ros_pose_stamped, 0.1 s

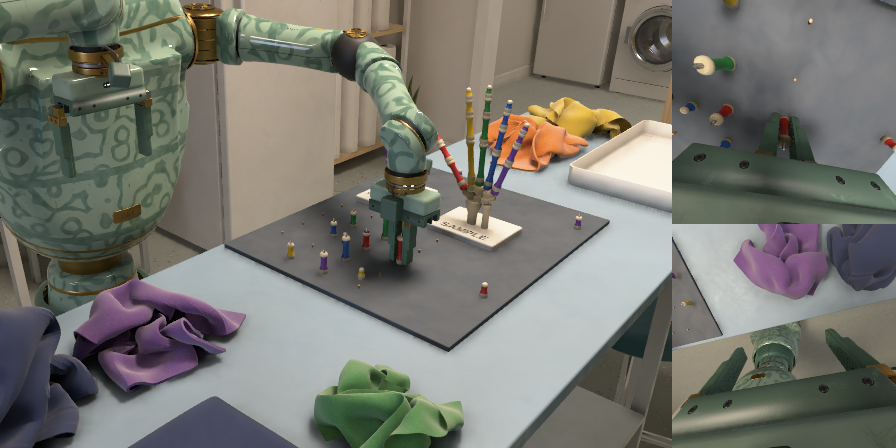R 381 -156 1040, 0 0 -100, 0 -100 0, 110. L 617 229 827, 1 -1 -100, 100 1 1, 14. Base. Camera 1238 -661 1391, -59 68 -43, 75 66 2
right_pose: {position: {x: 0.3810, y: -0.1562, z: 1.0397}, orientation: {x: 1.000, y: 0.000, z: -0.001, w: 0.000}}
right_gripper: {position: 0.1100}
left_pose: {position: {x: 0.6166, y: 0.2288, z: 0.8268}, orientation: {x: 0.702, y: 0.712, z: 0.002, w: 0.006}}
left_gripper: {position: 0.0143}
base: {forward: 0.0000, left: 0.0000, turn_left: 0.000}

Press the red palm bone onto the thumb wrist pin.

right_pose: {position: {x: 0.3808, y: -0.1563, z: 1.0399}, orientation: {x: 1.000, y: 0.000, z: 0.000, w: 0.000}}
left_pose: {position: {x: 0.6163, y: 0.2283, z: 0.8546}, orientation: {x: 0.702, y: 0.712, z: 0.003, w: 0.007}}
left_gripper: {position: 0.0000}
base: {forward: 0.0000, left: -0.0002, turn_left: 0.000}
